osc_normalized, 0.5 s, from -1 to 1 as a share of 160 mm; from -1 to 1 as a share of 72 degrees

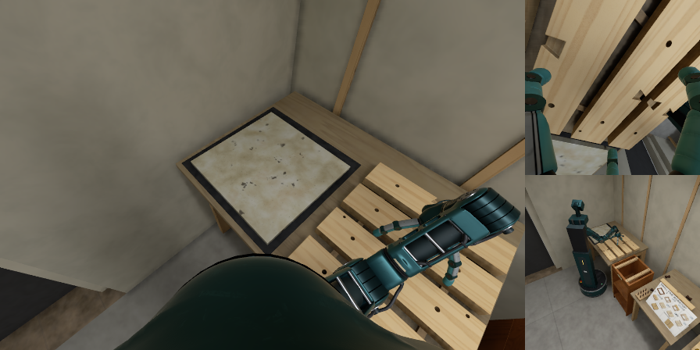R 273 -423 134, -13 14 -98, -69 70 19, 148, tips 0 -98 144, 89 51 141, -89 51 142. Base. Camera 103 -5 728, 58 -3 -82, -6 -100 0

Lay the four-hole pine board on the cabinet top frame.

[-0.329, 0.296, -0.161, 0.001, 0.003, -0.057, -1.00, 0.000, 0.028, 0.014, -0.052, -0.028, 0.034, 0.049, -0.026, 0.033, 0.000, 0.000, 0.000]
